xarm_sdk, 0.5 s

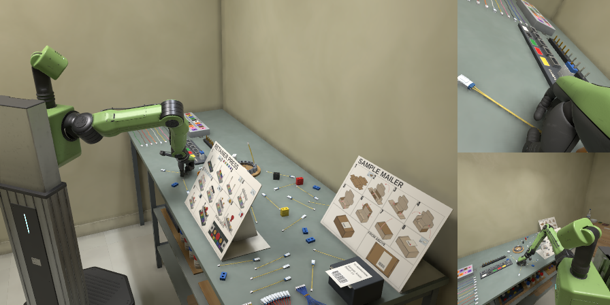R 452 -379 -5, 4 5 -100, 99 10 4, 5, tips 18 32 105, 18 62 107, 6 43 74, -10 40 66. Base. Camera -1138 -1252 913, 85 34 -41, 37 -93 -1
arm.set_servo_cartesian([452.2, -378.6, -5.4, 177.5, -2.5, 95.6])
arm.set_gripper_position(48)
arm.move_thumb(17.6, 32.3, 105.0)
arm.move_index(18.0, 62.2, 107.2)
arm.move_middle(6.4, 43.3, 74.5)
arm.move_ring(-10.1, 40.2, 66.3)
base.move(0.0, 0.0, 0.0)

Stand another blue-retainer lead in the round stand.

arm.set_servo_cartesian([453.2, -380.2, -4.9, 176.8, -2.5, 95.1])
arm.set_gripper_position(0)
arm.move_thumb(17.6, 36.7, 106.5)
arm.move_index(19.3, 53.4, 107.9)
arm.move_middle(6.3, 43.6, 74.3)
arm.move_ring(-10.1, 40.2, 66.4)
base.move(0.1, 0.0, 0.0)
